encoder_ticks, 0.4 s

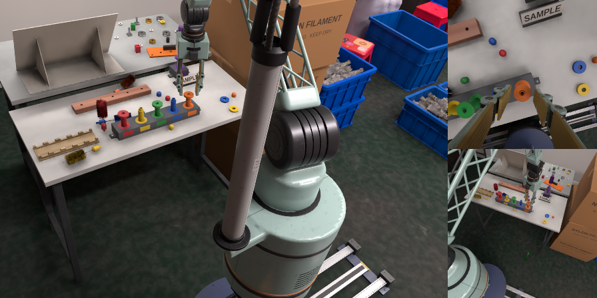R joints 13 50 107 0 23 12, 767 -167 884, 0 0 -100, -42 -91 0, 55. Torso joints 220. Base. Camera -435 635 1858, 56 -49 -67, -57 -81 11
2194,2611,3264,2051,2313,2183,55,220,0,0,2048

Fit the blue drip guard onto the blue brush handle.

2247,2599,3233,2053,2360,2199,55,220,0,0,2048
